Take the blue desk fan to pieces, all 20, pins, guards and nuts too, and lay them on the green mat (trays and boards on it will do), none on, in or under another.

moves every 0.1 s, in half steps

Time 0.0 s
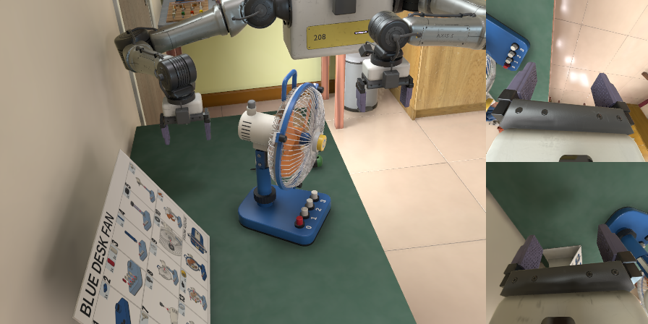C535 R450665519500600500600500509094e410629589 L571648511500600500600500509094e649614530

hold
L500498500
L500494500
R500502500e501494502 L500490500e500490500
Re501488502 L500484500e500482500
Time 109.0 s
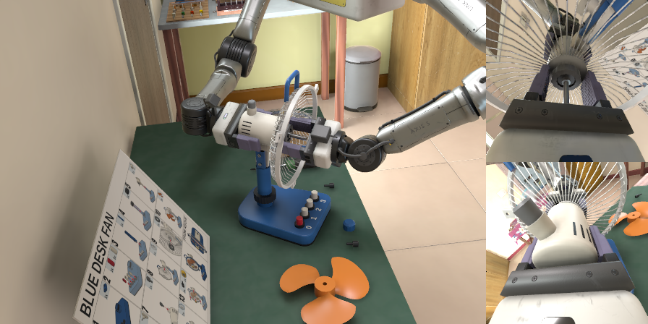C535 R500648491590506457457534416069e482641589 L511647485410493543459544420055e619603463

L500500500396492548500
L500498500394492549500
L500500500394494549500
L500500500396494548500
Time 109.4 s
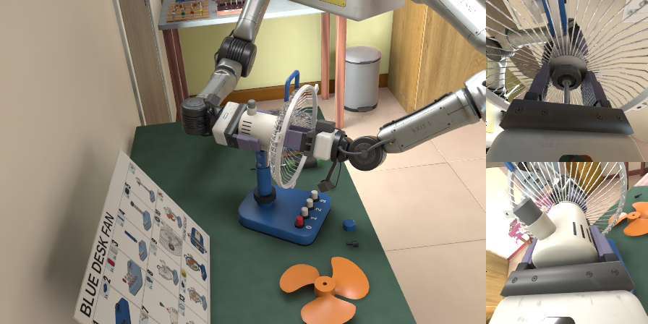C535 R500648491590506457457534416069e482641589 L511647485410494543464454419055e621606465

L500500500397492550500
L500500500397492550500
L500500500396492548500
L500500500396492548500e510516513
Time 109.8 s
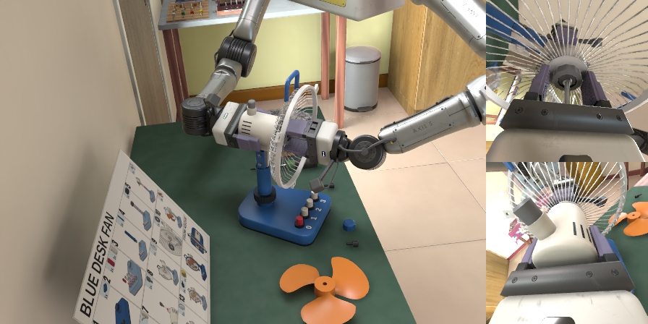C535 R500648491590506457457534416069e482641589 L511647485410494543495404474055e624610469

L500500500397492550500
L500500500397492550500
L500500500396492548500
L500500500396492548500
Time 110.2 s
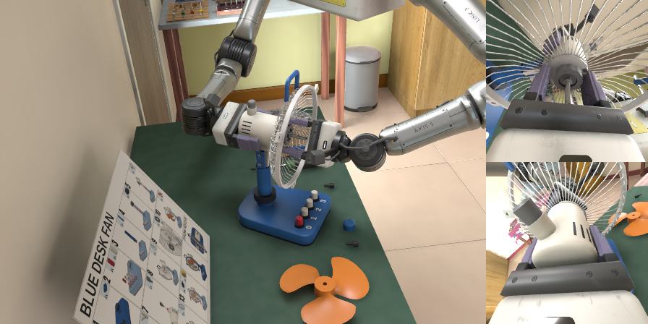C535 R500648491590506457457534416069e482641589 L511647485410493543528416546055e626615472

L500500500396494548500
L499500503396494548500
L498500501397492550500e508536530
L500500500397492550500
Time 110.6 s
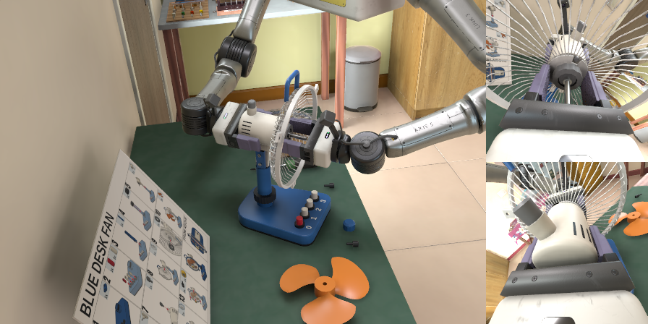C535 R500648491590506457457534416069e482641589 L511647485410493543544483588055e628623479

L500500500399492549500
L500500500398492547500
L500500500396492548500
L500500500396492548460
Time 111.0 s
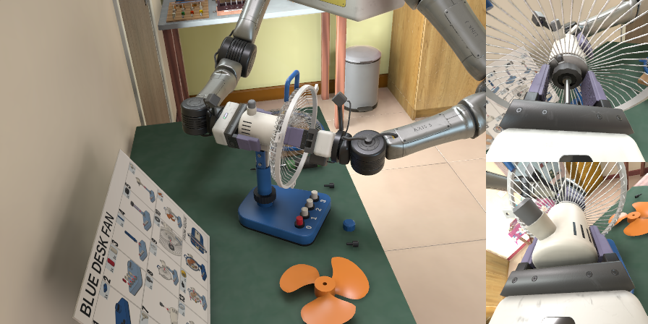C535 R500648491590506457457534416069e482641589 L511647485410493543530561573055e629632487

L498500501404494546460e489560562
L498500501417494541460e479572576
L500500500449496524500e482552557
L500502500482498508460
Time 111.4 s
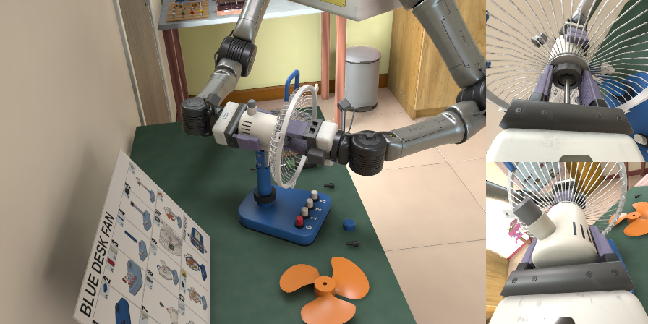C535 R500648491590506457457534416069e482641589 L511647485410493543509593535045e626644500

L500502500497500499490
L500502500502500499490
L501502502502500499490
hold
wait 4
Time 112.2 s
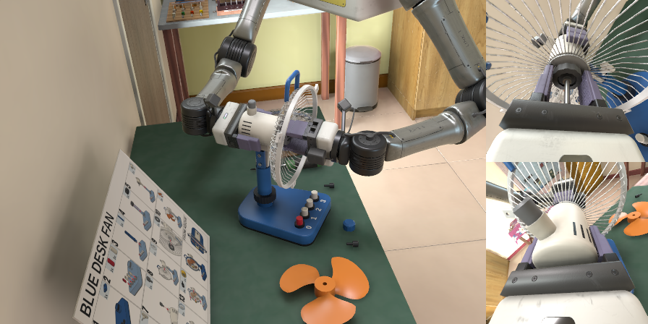C535 R500648491590506457457534416069e482641589 L511647485410493543509593535045e626644501

L500502500539504480500e501498497
L500502500579506461500
L501502502601508451500
L502500499606508451500
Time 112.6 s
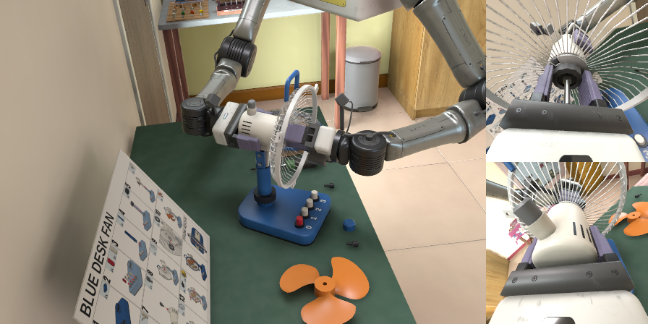C535 R500648491590506457457534416069e482641589 L511647485410493543528565570045e627641497

L500500500606508451500
L500500500603508450500
L500500500603508450500
L500500500604508452500e504452454
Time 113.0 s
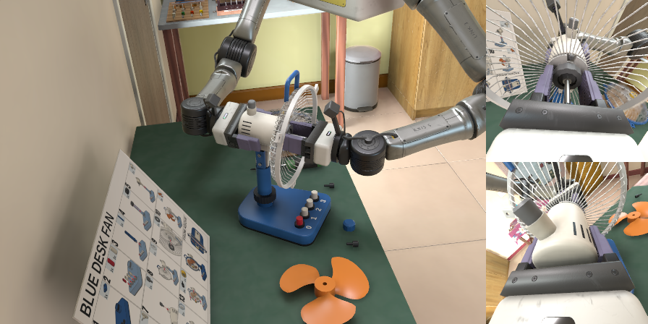C535 R500648491590506457457534416069e482641589 L511647485410493543544488589045e629633488

L502500499604506452500
L501500497603506450500
L499500498603508450500
L499500498601506451500
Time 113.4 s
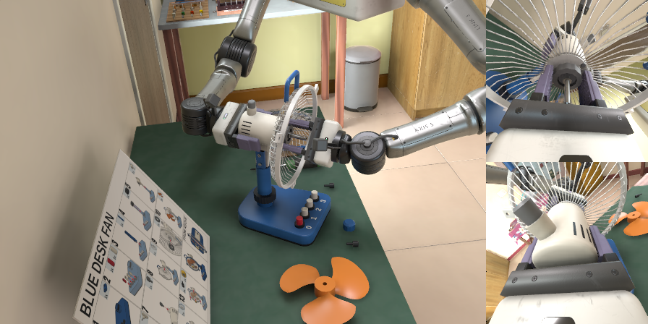C535 R500648491590506457457535416069e482641589 L511647485410493544531419550045e628623479

L501500497601506451500
L501502497603506450500
L501502497603506450500
L499502498603506450500
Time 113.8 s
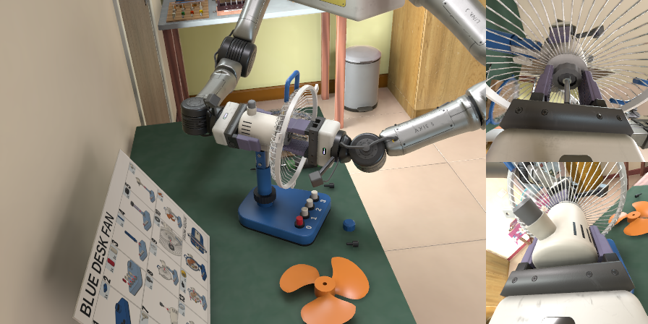C535 R500648491590506457457535417069e482641589 L511647485410493544498402479045e627616473

L499502498603506450500
L499504498603506450500
L499504498601506451500
L499504498600506449500
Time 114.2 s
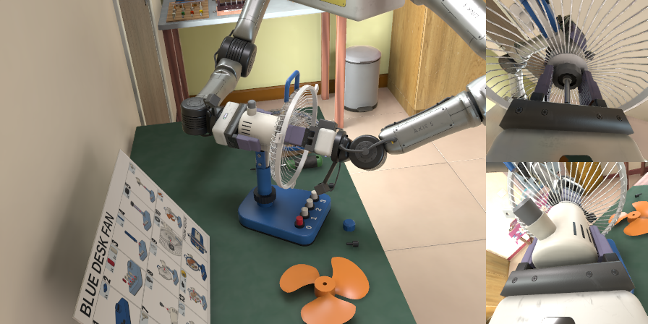C535 R500648491590507457457535417069e482641589 L511646485410492544467448422045e624610469

L499504498602506448500
L499504498603506450500
L502506499603506450500
L500506500602506448500
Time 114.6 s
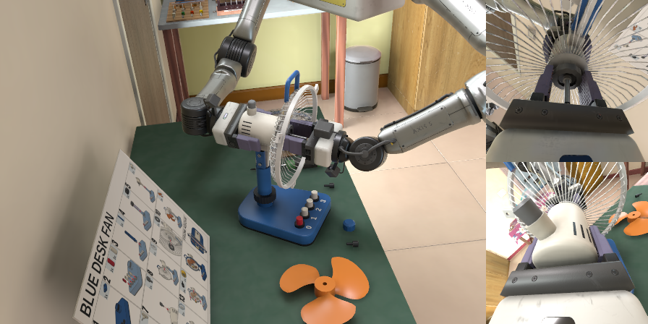C535 R500648491590507457457535416069e482641589 L511646485410492543456526414045e622606466

L500504500602508448500
L500504500602508448500
L503504501602508448500
L503504501602508448500
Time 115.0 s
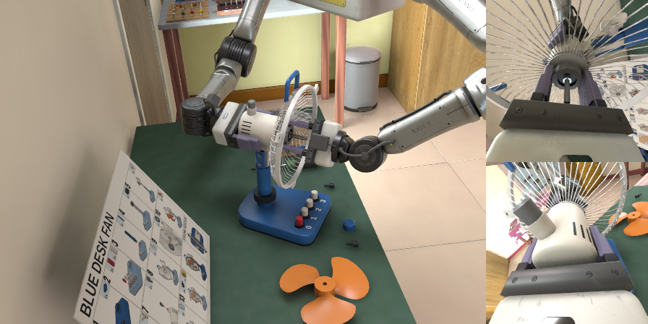C535 R500648491590506457457534416069e482641589 L511646485410492543474589462045e620603464

L504504500602508448500
L506504499602508448500
L508504498602508448500
L510504497600508449500e492480491
